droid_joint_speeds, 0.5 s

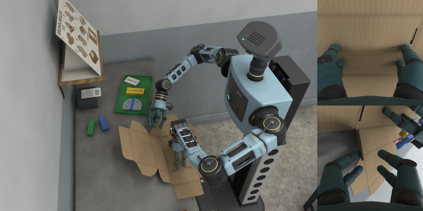R joints 14 63 -37 113 96 -37 -90, 456 -144 87, 35 75 -56, -42 66 62, 31, tips 19 -25 131, 19 22 131, -19 23 131, -19 -23 131. L joints 71 21 -99 103 69 -79 -4, 372 15 15, 0 0 -100, -1 100 0, 112, tips 19 66 131, 19 -66 131, -19 -66 131, -19 66 131. Torso joints 726. Base. Camera 624 831 1249, -13 -69 -72, -98 20 -1

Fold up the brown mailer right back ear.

[0.13, -0.26, -0.19, 0.06, -0.56, -0.02, 0.48, 0.75, 0.000, 0.002, 0.000, 0.000, 0.000, 0.000, 0.000, 0.000, 0.000, 0.000, 0.000, 0.000, 0.00, 0.00, 0.00, 0.00, 0.00, 0.00, 0.00, 0.00, 0.000, 0.000, 0.000, 0.000, 0.000, 0.000, 0.000, 0.000, 0.000, 0.000, 0.000, 0.000, 0.000, 0.000, 0.000, 0.000]
